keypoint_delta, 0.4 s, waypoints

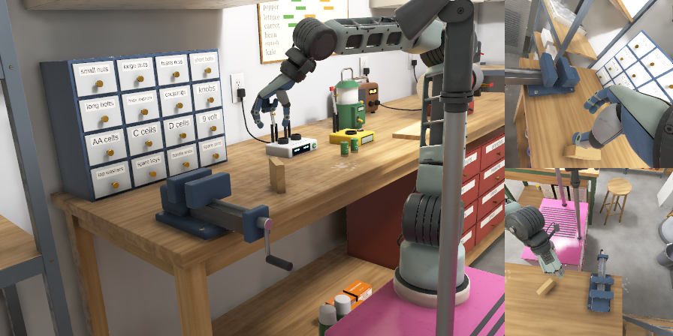R 36 193 1086, 0 100 0, -99 0 14, 43, tips 13 11 104, 20 67 105, 5 68 105, -9 34 56, -18 33 50. Camera 1297, -2 27 96, 100 7 0

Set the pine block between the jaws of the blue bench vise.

R511591608503500521495499480t500500500i500500500m500500500l500500500
